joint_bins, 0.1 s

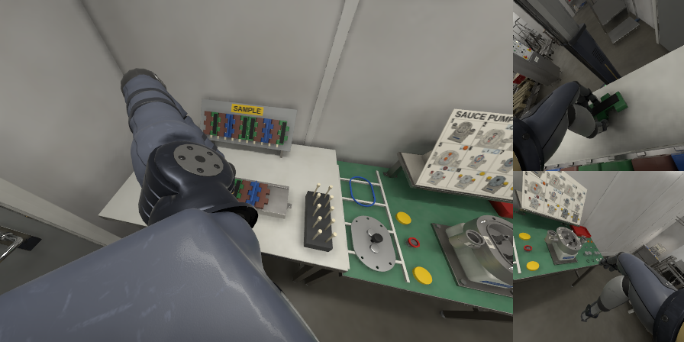R joints 62 95 -66 130 -130 47 -126, 477 -378 302, 26 0 -97, 97 -1 26, 96, tips 15 -12 123, 21 106 124, 4 106 125, -13 107 122, -28 104 102. L joints 57 94 -124 120 105 -40 -122, 107 350 15, -1 -1 -100, 52 85 -1, 18, tips 15 -25 124, 15 -73 126, 6 -44 72, -10 -40 64, -21 -39 58. Torso joints 836. Base. Head 60 52. Camera 87 64 680, 31 53 -79, 87 -50 0

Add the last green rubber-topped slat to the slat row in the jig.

128 129 128 128 128 127 128 255 128 128 128 128 128 128 128 128 128 128 128 128 128 128 128 129 132 131 132 126 124 131 8 128 128 128 128 128 128 128 128 127 128 128 127 128 128 128 128 128 128 128 128 128
